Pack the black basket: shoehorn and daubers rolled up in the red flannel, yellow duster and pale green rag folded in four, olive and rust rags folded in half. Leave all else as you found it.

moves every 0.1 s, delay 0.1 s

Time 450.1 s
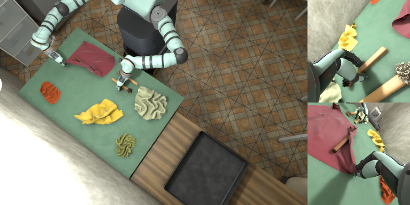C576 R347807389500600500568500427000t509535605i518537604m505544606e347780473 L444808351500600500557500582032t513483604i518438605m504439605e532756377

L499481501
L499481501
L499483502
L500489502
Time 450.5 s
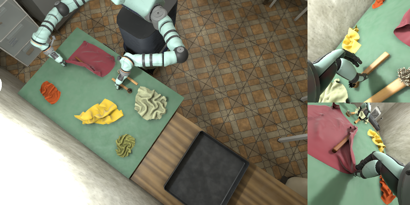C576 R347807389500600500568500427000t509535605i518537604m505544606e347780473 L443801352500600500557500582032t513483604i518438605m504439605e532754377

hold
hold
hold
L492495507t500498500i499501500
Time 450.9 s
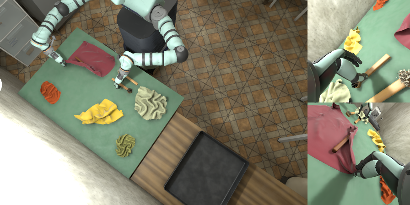C576 R347807389500600500568500427000t509535605i518537604m505544606e347780473 L443800352500600500557500582032t513483604i518438605m504439605e532753378

L483491513t500493499i499504499m500502500
L477489517t500497500i500502500
L474489520t500495499i500503500
L470490522t501489498i500507499m500503499
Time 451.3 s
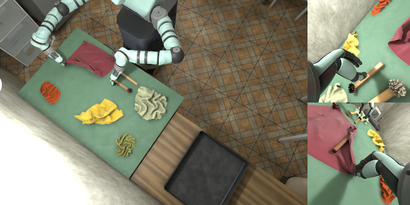C576 R347807389500600500568500427000t509535605i518537604m505544606e347780473 L434796358500600500557500582025t513478604i518441605m504440605e523752375

L468491524t500499500i500501500m500501500e463494495
L467493525500501500500t500504501i500498500e462494497
L467496525e462495499
L467497525500502501500
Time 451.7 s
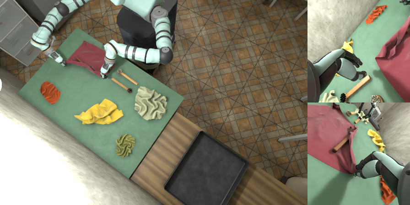C576 R347807389500600500568500427000t509535605i518537604m505544606e346780473 L419794369501600500558500582024t513478604i518442605m504441605e507748374

R501498502 L467498525
L467499524500501500500
L467499524500502500500
L467499525
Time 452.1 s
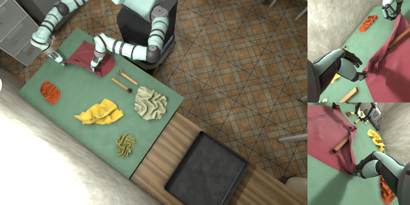C576 R347807389500600500568500427000t509535605i518537604m505544606e347780473 L404794379501600500560499580026t513479604i518441605m504441605e490747376

L467498525500501501500
L468498525500502501500
L468498524
L468499524500501501500
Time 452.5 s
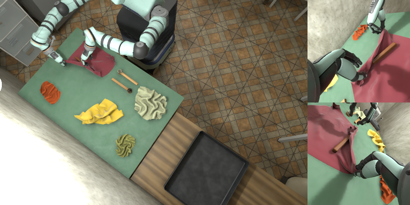C576 R347807389500600500568500427000t509535605i518537604m505544606e347780473 L389794390501600500561499579026t513479604i518441605m504441605e474746382

L468499523500501501500
L471501521500501501500
L474505518500501501500
L478510513
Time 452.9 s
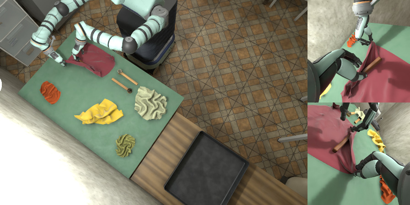C576 R347807389500600500568500427000t509535605i518537604m505544606e347780473 L374796400501600501562499578026t513479604i518441605m504441605e460748390

L482513508
L486514505
L489512504
L495506502
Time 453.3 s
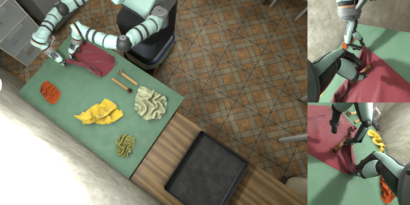C576 R347807389500600500568500427000t509535605i518537604m505544606e347780473 L368802402501600500563499578026t513479604i518441605m504441605e453753395

hold
hold
hold
hold
hold
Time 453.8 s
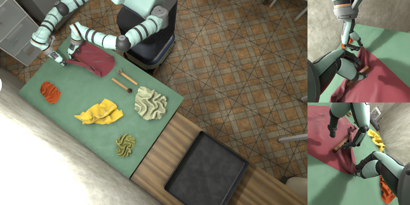C576 R347807389500600500568500427000t509535605i518537604m505544606e347780473 L367802402500600500563500578026t513479604i518441605m504441605e453753395

hold
L502498500
hold
L502498500
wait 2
L502502500
L503505499
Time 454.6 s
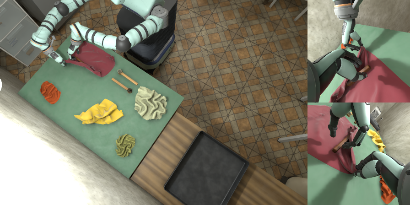C576 R347807389500600500568500427000t509535605i518537604m505544606e347780473 L367803401500600500563500578026t513479604i518441605m504441605e453754394

L503506499
L502506498
L502507498
L502507499
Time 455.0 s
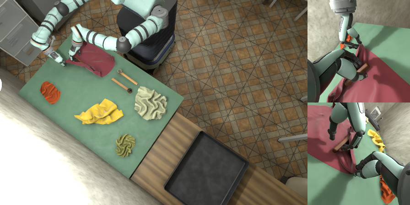C576 R347807389500600500568500427000t509535605i518537604m505544606e347780473 L368806401500600500563500578026t513479604i518441605m504441605e454756393

L501506499
L501505500
L501503500
hold
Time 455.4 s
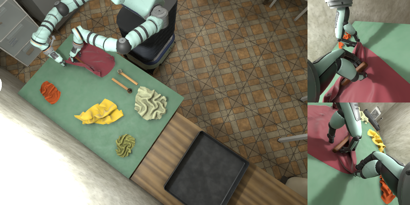C576 R347807389500600500568500427000t509535605i518537604m505544606e347780473 L368809400500600500563500578026t513479604i518441605m504441605e454757393

hold
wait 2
Lt500496500i500503500m500503500
Lt500495500i500504500m500504500
Lt500495500m500504500
